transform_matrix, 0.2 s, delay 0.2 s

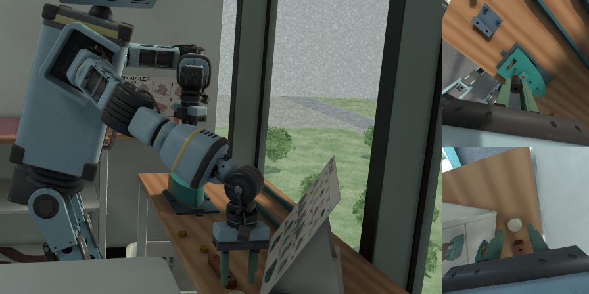R 384 -706 849, 0 0 -100, -99 -12 0, 48. L 327 23 987, 0 0 -100, 61 -80 0, 20. Base. Camera 161 -1873 1394, 14 97 -21, 99 -13 6
right matrix: 0.119 -0.993 0.003 0.384 -0.993 -0.119 -0.001 -0.706 0.002 -0.002 -1.000 0.849; gripper: 0.048
left matrix: 0.796 0.606 0.001 0.327 0.606 -0.796 -0.001 0.023 0.001 0.001 -1.000 0.987; gripper: 0.020
base: 0.000 0.000 0.000

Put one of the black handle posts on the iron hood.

right matrix: 0.119 -0.993 0.002 0.384 -0.993 -0.119 -0.001 -0.706 0.002 -0.002 -1.000 0.849
left matrix: 0.801 0.599 0.001 0.327 0.599 -0.801 -0.001 0.023 0.001 0.002 -1.000 0.979; gripper: 0.011
